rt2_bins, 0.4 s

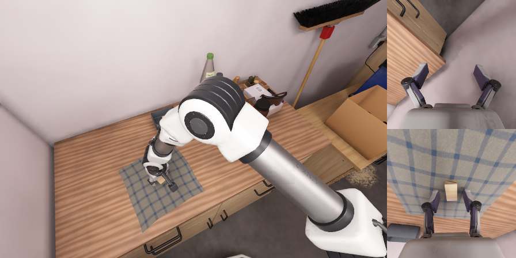R 592 -352 33, 12 -6 -99, 43 90 0, 53. L 661 97 147, 0 0 -100, 0 100 0, 96. Camera 370 -128 744, 19 -57 -80, -95 -33 1

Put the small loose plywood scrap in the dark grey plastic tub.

0 129 127 121 128 128 128 115 128 128 128 128 128 128 0
